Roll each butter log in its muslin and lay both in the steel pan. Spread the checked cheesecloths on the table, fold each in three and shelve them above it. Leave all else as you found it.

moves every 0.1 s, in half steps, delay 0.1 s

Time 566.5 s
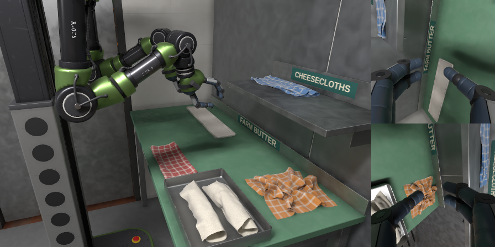C523 R525564463572562530562422513031t500476645i512524647m488525647e424550414 L509564512576563518442577474032t500525646i512476647m488476647e400551527

R564416482501504475500i500499500m500499500 L561416488514498480500i500501500m500501500
R566426485501502475500t500499500 L565426489514498480500
R571436488500502480500 L570438494513498483500
R576448493498502484500 L575448497510498488500
R584456502498502490500 L584456502506498492500
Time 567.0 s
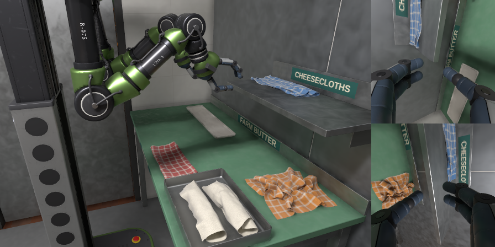C523 R541547459582550529548413512030t500476645i512523647m488524647e434551419 L524547510583549525454587481031t500525646i512477647m488476647e415551522

R594462508497500495500 L594460508505500497500
R604466514497500497500 L604466514504500499500
R609470519 L609470519
R607478521496500499500 L609478521502500502500
R606484525496500501500 L605484521503500503500
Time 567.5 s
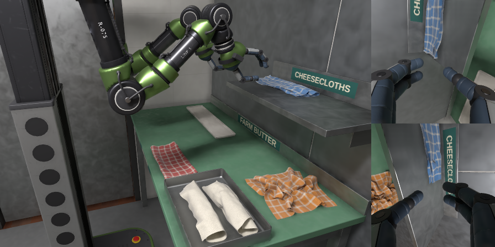C523 R562540461584547528545412513030t500476645i512523647m488524647e455550426 L546540512584547527455588484031t500525646i512477647m488477646e435546518

R600494527495500507500 L604496524500500508500
R599504529494500512500 L600506525497500513500
R599518531493500516500 L600518527493500516500
R596526534494500518500 L596526528494500518500
R581528531495500515500 L582528527495500515500
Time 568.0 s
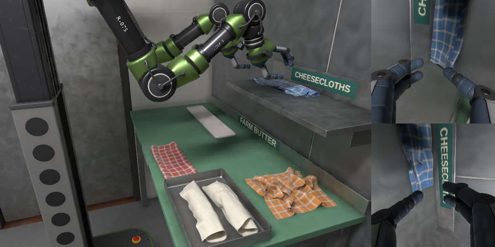C523 R585541467580554526551416517030t500476645i512523647m488524647e477542433 L569541517580554526448584483031t500525646i512477647m488477646e455536517

R561524525496500511500 L562524521496502511500
R532514515497500507500 L534516513
R512504506
L498500500498500500500
L496496501
